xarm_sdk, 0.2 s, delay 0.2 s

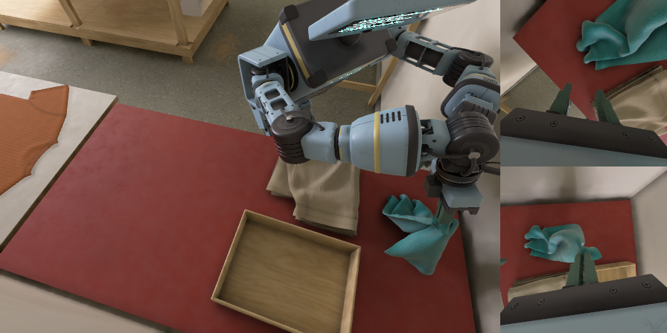R 679 -185 294, 40 6 -91, 71 -65 27, 4. L 550 2 167, 0 0 -100, -10 -99 0, 44. Base. Camera 635 -651 833, -45 27 -85, 52 85 0
right.set_servo_cartesian([678.5, -184.6, 294.4, 163.5, -17.7, 52.4])
right.set_gripper_position(34)
left.set_servo_cartesian([549.5, 1.9, 166.9, -179.7, 0.1, -5.8])
left.set_gripper_position(341)
base.move(0.0, 0.0, 0.0)

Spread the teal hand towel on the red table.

right.set_servo_cartesian([678.1, -184.7, 303.4, 163.2, -18.9, 50.7])
right.set_gripper_position(45)
left.set_servo_cartesian([549.5, 1.7, 166.9, -179.7, 0.1, -5.8])
base.move(0.0, 0.1, 0.0)
